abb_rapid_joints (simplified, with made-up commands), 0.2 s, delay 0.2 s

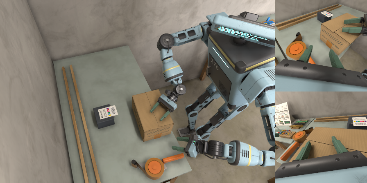R joints 104 3 -120 99 0 -64 114, 532 113 148, 83 44 -34, 47 -88 0, 70. L joints 23 68 -15 115 85 -36 -33, 492 318 158, 62 -56 -55, -73 -67 -14, 56. Torso joints 471. Base. Camera 857 687 1211, -20 -58 -79, -96 29 3
T_ROB_R: MoveAbsJ [104.5,3.1,-120.5,98.7,0.4,-64.3,114.1], v10, fine, tool0;
T_ROB_R: g_MoveTo 69.8;
T_ROB_L: MoveAbsJ [22.9,67.8,-15.3,114.7,85.2,-36.0,-32.8], v10, fine, tool0;
T_ROB_L: g_MoveTo 56.0;
Set_torso [470.5];
Set_base [0.0,0.0,0.0];

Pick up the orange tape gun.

T_ROB_R: MoveAbsJ [104.7,2.8,-120.7,98.2,1.7,-64.0,113.3], v30, fine, tool0;
T_ROB_L: MoveAbsJ [18.8,60.2,-10.3,119.8,47.6,-47.2,12.3], v200, fine, tool0;
Set_torso [469.0];
